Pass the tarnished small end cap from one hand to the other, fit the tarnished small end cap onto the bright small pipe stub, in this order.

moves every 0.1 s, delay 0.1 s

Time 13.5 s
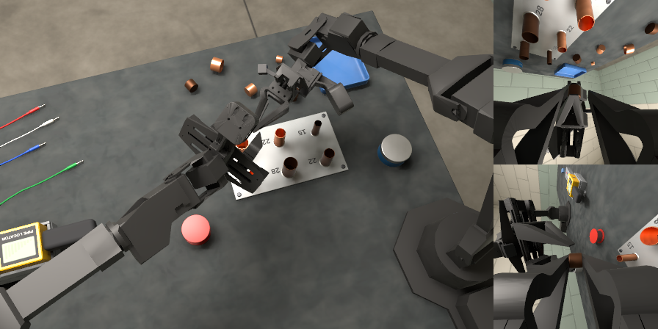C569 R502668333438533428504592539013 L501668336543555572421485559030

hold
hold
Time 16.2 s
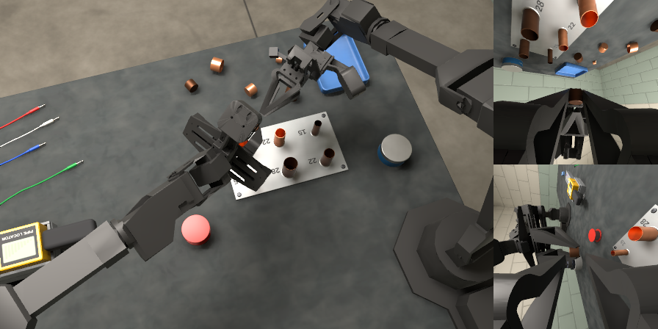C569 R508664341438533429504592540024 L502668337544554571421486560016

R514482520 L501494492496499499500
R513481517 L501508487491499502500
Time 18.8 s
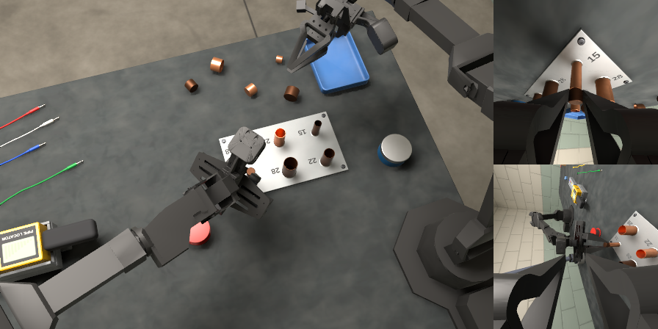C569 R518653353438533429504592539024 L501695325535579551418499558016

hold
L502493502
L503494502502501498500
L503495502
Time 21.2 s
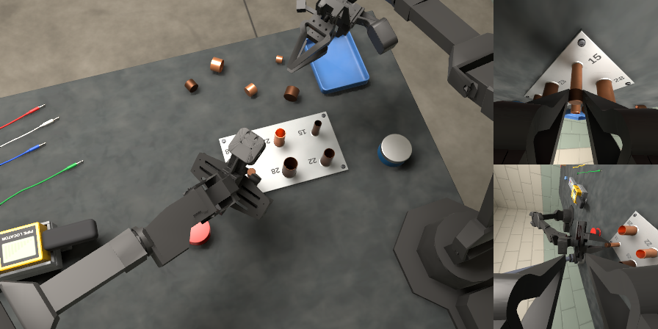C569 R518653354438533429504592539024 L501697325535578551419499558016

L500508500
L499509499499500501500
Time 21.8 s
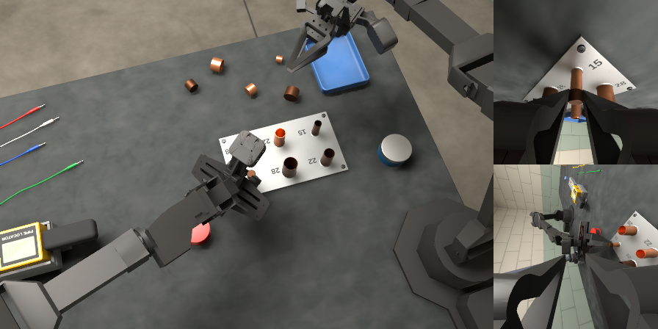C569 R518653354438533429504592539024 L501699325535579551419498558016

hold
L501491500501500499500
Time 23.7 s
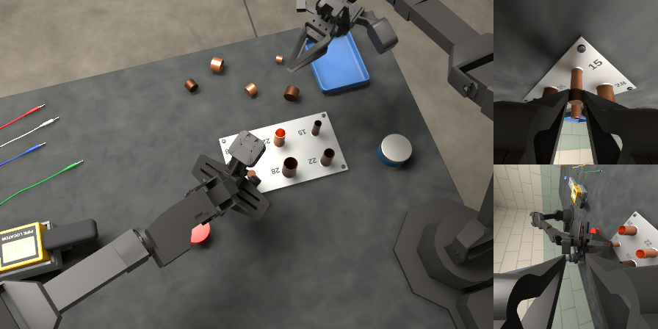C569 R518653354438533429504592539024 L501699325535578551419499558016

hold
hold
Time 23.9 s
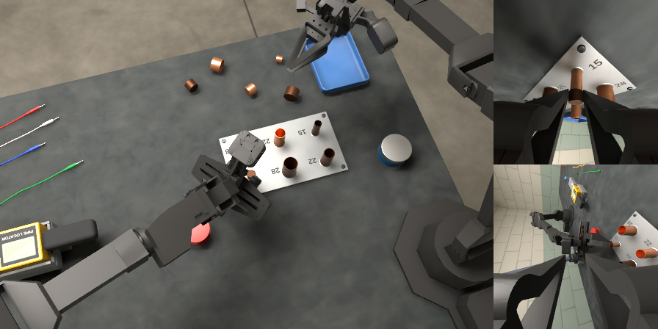C569 R518653354438533429504592539024 L501699325535578551419499558022

hold
L503479502503500497500
L502468501504500496500
L501457499
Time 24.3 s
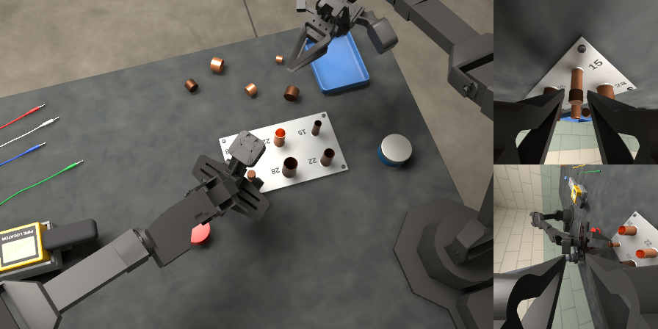C569 R518653354438533429504592539024 L501699325535578551419499558028

L499445496504501495500
L498432493
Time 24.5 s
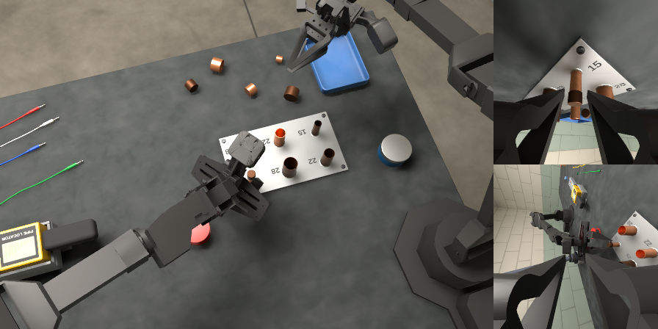C569 R518653354438533429504592539024 L501700325535579551419498558028

L496425490
L495425488
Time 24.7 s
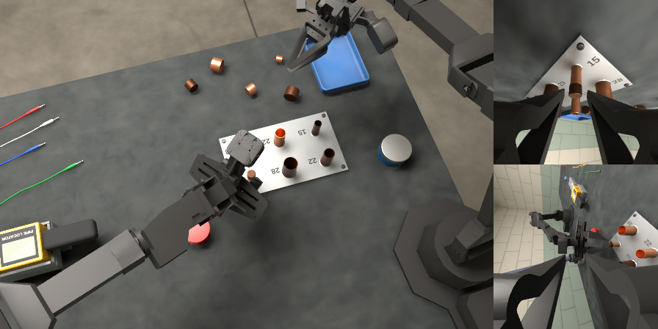C569 R518653354438533429504592539024 L500695324536578551419499559028

L494429487
L494434488
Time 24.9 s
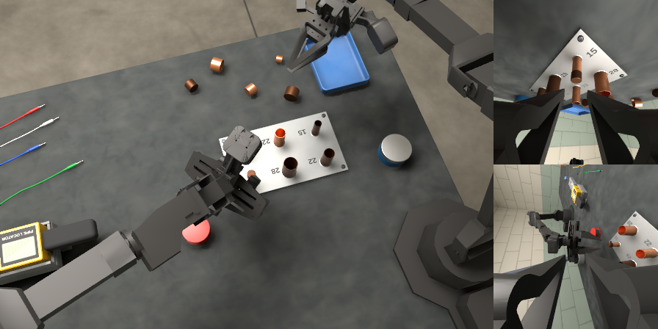C569 R518653354438533429504592539024 L499688322536578551419499559028

L495442491
L496450493
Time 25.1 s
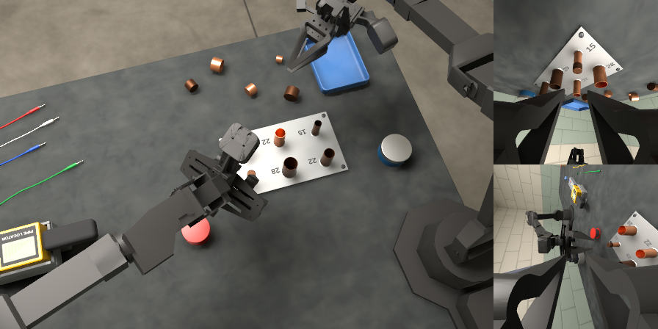C569 R518653354438533429504592539024 L498682321536578551419499559028

L497459495
hold
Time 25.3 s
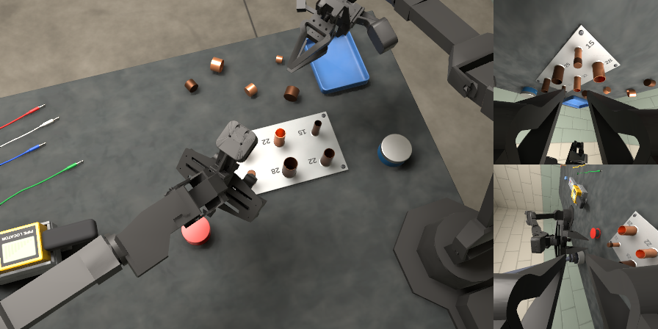C569 R518653354438533429504592539024 L498679320536578551419499559028

hold
hold
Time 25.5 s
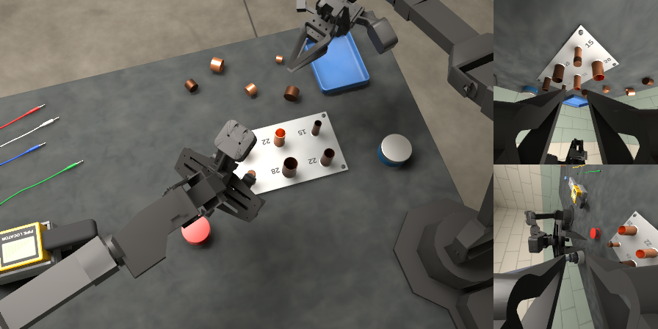C569 R518653354438533429504592539024 L497678319536578551419499559028

hold
hold
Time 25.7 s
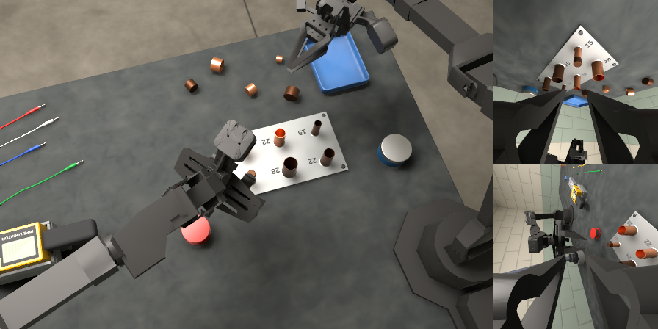C569 R518653354438533429504592539024 L497678319536578551419499559028

hold
hold
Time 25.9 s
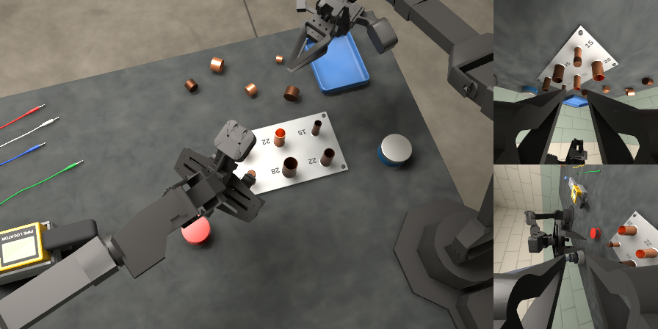C569 R518653354438533429504592539024 L497678319536578551419499559028

hold
hold
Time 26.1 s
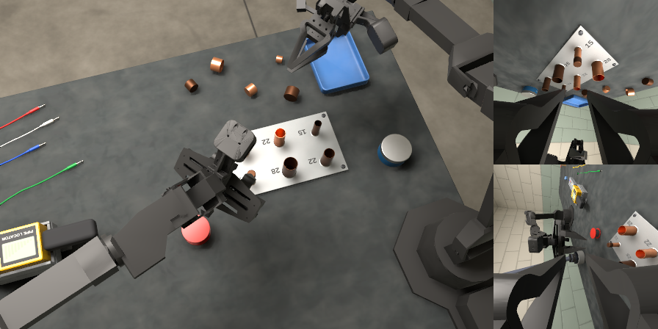C569 R518653354438533429504592539024 L497678319536578551419499559028

hold
hold
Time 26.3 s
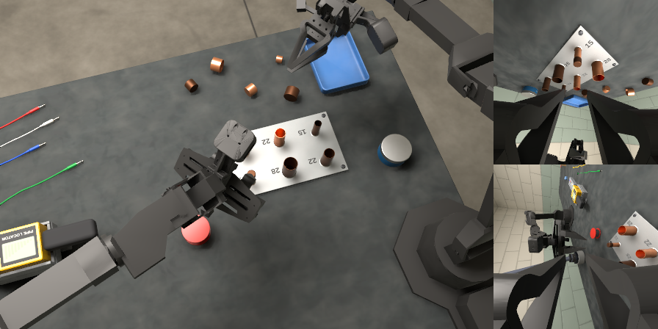C569 R518653354438533429504592539024 L497678319536578551419499559028

done
